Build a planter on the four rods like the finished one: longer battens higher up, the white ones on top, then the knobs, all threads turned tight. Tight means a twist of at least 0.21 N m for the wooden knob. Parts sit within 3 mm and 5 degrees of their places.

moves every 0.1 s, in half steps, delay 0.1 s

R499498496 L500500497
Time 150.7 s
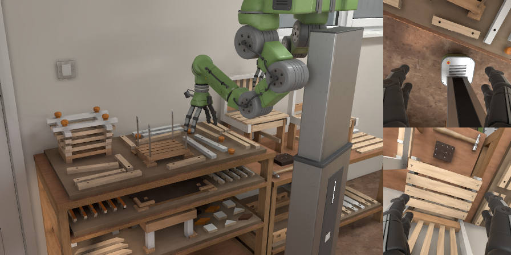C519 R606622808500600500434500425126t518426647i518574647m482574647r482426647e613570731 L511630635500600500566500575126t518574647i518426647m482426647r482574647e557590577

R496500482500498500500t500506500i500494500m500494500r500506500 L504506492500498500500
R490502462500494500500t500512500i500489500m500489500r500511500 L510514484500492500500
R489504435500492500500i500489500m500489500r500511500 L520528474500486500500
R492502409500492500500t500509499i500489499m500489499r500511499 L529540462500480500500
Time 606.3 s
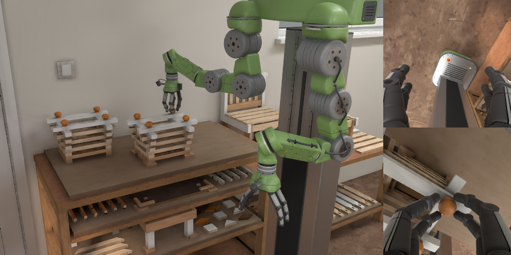C519 R476635714500600500543500590022t519481646i518519647m482519647r482481646e528587659 L560670529500600500423500563126t518574647i518426647m482426647r482574647e626624565

hold
Rt499504500i500495500m500495500r500504500
hold
R502498500500502500500t500504500i500495500m500495500r500504500
Rt500504500i500495500m500495500r500504500
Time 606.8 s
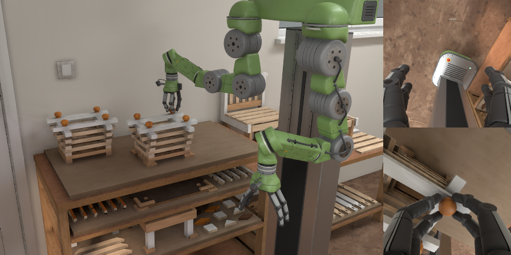C519 R476635714500600500543500590015t518484646i518516647m482516647r482484646e528587659 L560670529500600500423500563126t518574647i518426647m482426647r482574647e626624565

R502498498t500504500i500495500m500500499r500504500
R502498498500502500500t500504500i500494500m500501500r500505500
Rt500505500i500500499r500499500
R502498498500506500500t500505500i500500499r500499500
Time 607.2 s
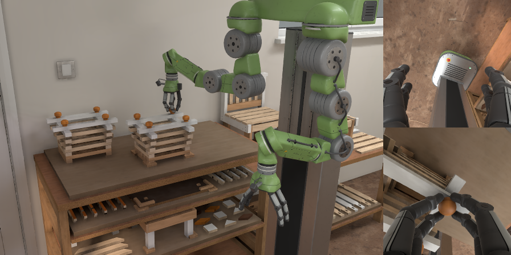C519 R476635715500600500544500590010t519488647i518513648m482516647r482487647e528587660 L560670529500600500423500563126t518574647i518426647m482426647r482574647e626624565

R502498498500532500500t500506500
R502498498500564500500t500506500
R504500500502590500500t500503499i500496499m500496499r500504499
R504500500502604500500t500507496i500489496m500488496r500511496
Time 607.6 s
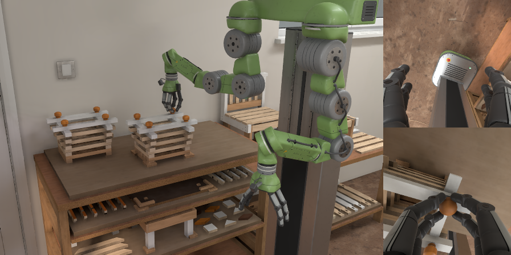C519 R476635714500600500571500571007t519491648i518514647m482516647r482486647e528589660 L560670529500600500423500563126t518574647i518426647m482426647r482574647e626624565

R504498498500610500500t499512493i500483492m500482492r500517492
R504498498500612500500t499514492i500482492m500482492r500517492
R502498498500610500500t499513493m500485493r500514493
R502496498500610500500t499512494i500484493r500513494e498508502
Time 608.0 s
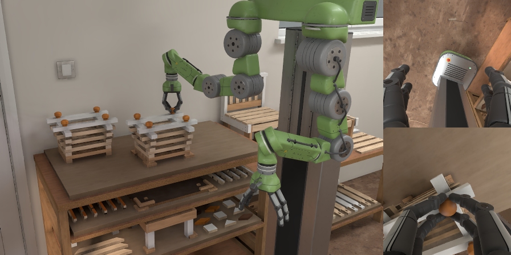C519 R476635715500600500600500496002t519493646i518511646m482512645r482490645e527593660 L560670529500600500423500563126t518574647i518426647m482426647r482574647e626624565

R502496498500610500500e500498500
R502496498502612500500m500485493r500515493
R502496496502612500500e500502500
R500496498500610500500e500496500
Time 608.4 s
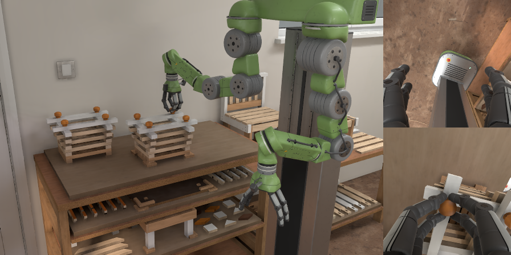C519 R476635715500600500572500431001t520493646i518510645m482512645r482490645e527595661 L560670529500600500423500563126t518574647i518426647m482426647r482574647e626624565

R500496498500610500500e498496502
R500496498500612500500e498498500
R500496498500612500500e498498500
R500496498500612500500e498498500
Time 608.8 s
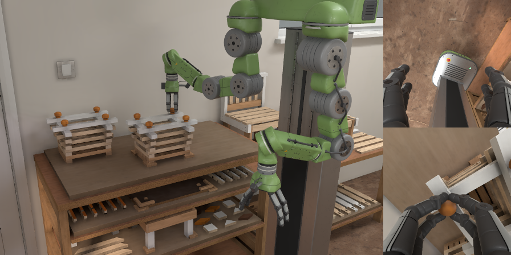C519 R476636715500600500488500401000t520495645i518509645m482512645r482490645e527595661 L560670529500600500423500563126t518574647i518426647m482426647r482574647e626623565

R500496498500612500500e498498500
R500496498500610500500e498498500
R500496498500610500500e498498502
R500496498500610500500e498498502
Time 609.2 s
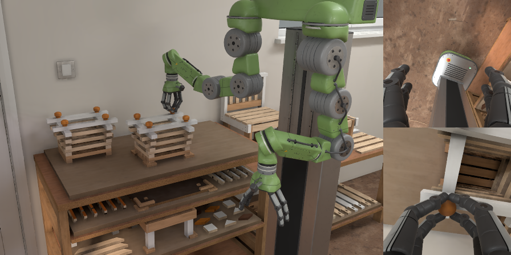C519 R476636714500600500419500442000t520495645i518509645m482512645r482490645e527595661 L560670529500600500423500563126t518574647i518426647m482426647r482574647e626623565

R500496498500612500500e498498502
R500496498500612500500e500498502
R502496498500612500500e500498502
R502496498500612500500e500500502
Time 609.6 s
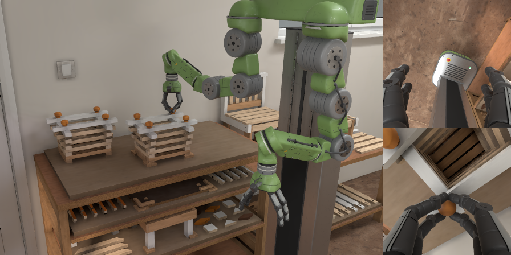C519 R476636714500600500402500521000t520495645i518509645m482511645r482490645e527595661 L560670529500600500423500563126t518574647i518426647m482426647r482574647e626623565

R502496498500612500500e500500502
R502496498500610502500e500500500
R502496498500610502500
R502496498500610500500
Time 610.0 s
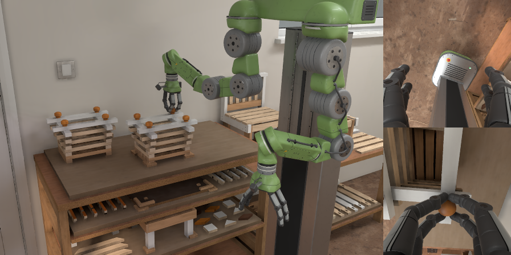C519 R476636714500600500449500586000t520496645i518509645m482512645r482490645e527595661 L560670529500600500423500563126t518574647i518426647m482426647r482574647e626623565

R502496498500600500500
R502496498500584500500
R502496498500550500500
Rt498506497i500488495m500488495r500512495
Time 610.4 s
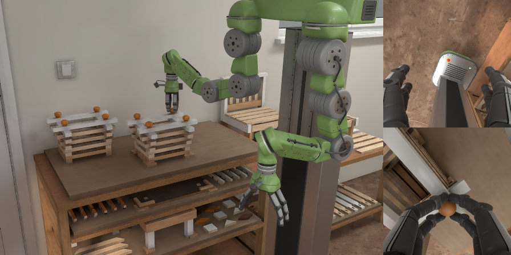C519 R476636715500600500515500599000t520496645i518509645m482512645r482490645e526599662 L560670529500600500423500563126t518574647i518426647m482426647r482574647e626623565

Rt498504498i500491496m500491496r500510496
hold
Rt499504498r500510496
Rt499500499i500495498m500494498r500506498
Rt499492501i500503500m500501500r500498500
Rt499487501i500508501m500506501r500492501
R502498498500492502500t499486502i500509501m500507501r500492501
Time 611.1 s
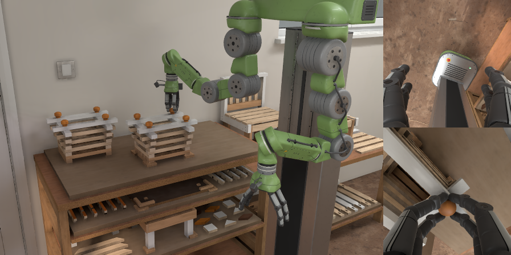C519 R476636715500600500518500598000t520495645i518510646m482512645r482489646e526599662 L560670529500600500423500563126t518574647i518426647m482426647r482574647e626623565

R502498498500464502500t498489501i500509501m500507501r500492501e504488496 Le502500500
R502500498500434500500t499496500i500504500m500504500r500496500
R502500498500410500500t499500500i500501500m500501500r500499500
R502498500500398500500
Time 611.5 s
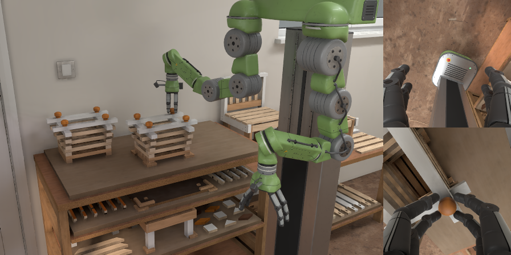C519 R476635714500600499492500600025t518479647i518520647m482520647r482480647e527597661 L560670529500600500423500563126t518574647i518426647m482426647r482574647e626623565

R502498500500392500500t500501500
R502498500500390500500
R502498498500390500500
R502498498500390500500e504474494 Le500500500
